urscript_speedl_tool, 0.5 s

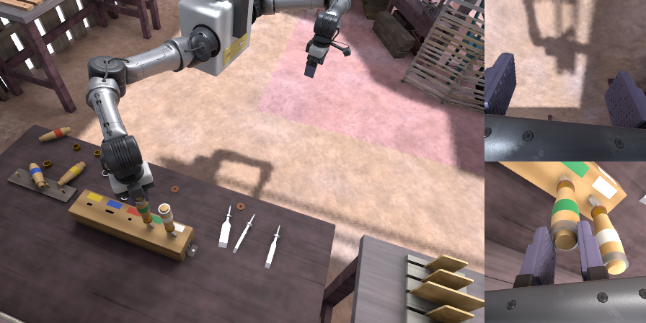R -237 724 433, 1 100 -2, 90 0 43, 26. L 329 707 1038, 0 100 0, -50 0 -87, 94. Base. Camera 983, 5 79 61, 100 -6 0

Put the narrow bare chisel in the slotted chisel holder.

speedl(in_tool([-0.007, 0.127, 0.012, 0.12, -0.26, 0.39]), a=5) # right
rq_move(177) # right
speedl(in_tool([0.000, 0.000, 0.000, 0.00, 0.00, 0.00]), a=5) # left
rq_move(0) # left
set_base([0.000, 0.000, 0.000])
